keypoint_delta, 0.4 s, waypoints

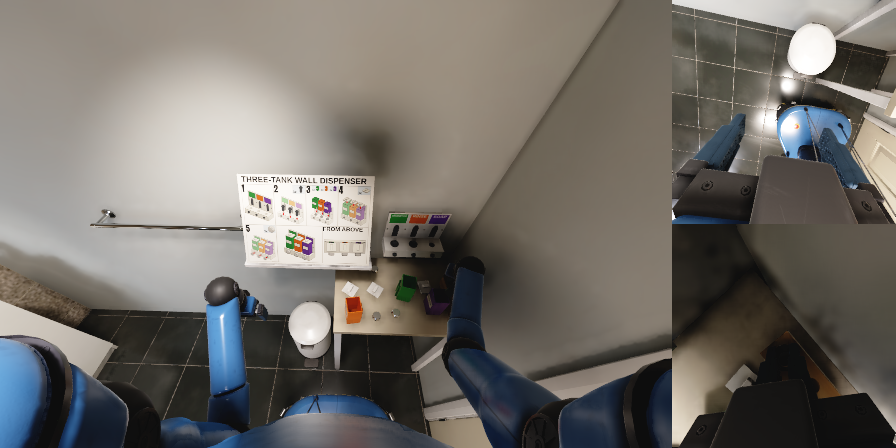R 488 846 462, 20 93 32, 85 0 -53, 14. L -289 759 282, 1 99 10, 100 0 -3, 94. Base. Camera 926, 0 74 68, 100 0 0

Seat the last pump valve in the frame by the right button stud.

R500440500510500493487500509 L500500500 B500500500
